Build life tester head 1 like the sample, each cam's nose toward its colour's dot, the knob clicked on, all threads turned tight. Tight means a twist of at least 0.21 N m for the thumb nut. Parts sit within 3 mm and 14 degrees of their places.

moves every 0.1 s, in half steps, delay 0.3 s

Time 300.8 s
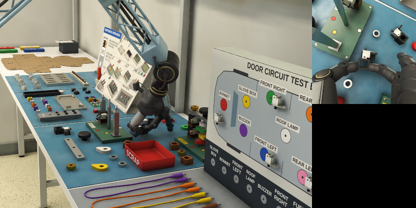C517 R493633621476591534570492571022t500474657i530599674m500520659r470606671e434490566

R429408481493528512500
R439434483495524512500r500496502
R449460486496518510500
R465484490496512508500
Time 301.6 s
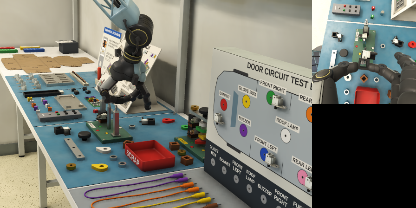C517 R471606614477591535588505547022t500474657i530594676m500520659r470597676e406467558

hold
hold
hold
R500510498510496492500
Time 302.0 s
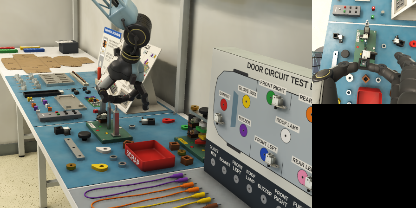C517 R470606614476591535589506546022t500474657i530594676m500520659r470596676e406466558

R500522496519494483500e501494482
R500530494515496487500e507500488
R500532498
R500532502
R500526500
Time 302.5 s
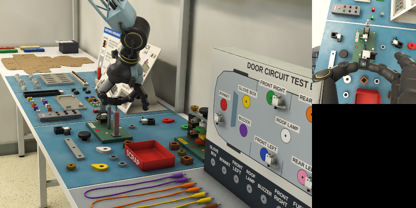C517 R470609614481589542587496548022t500474657i530594676m500520659r470596676e407466556

R500524498
R500530500
R500546500500500498500
R500564500
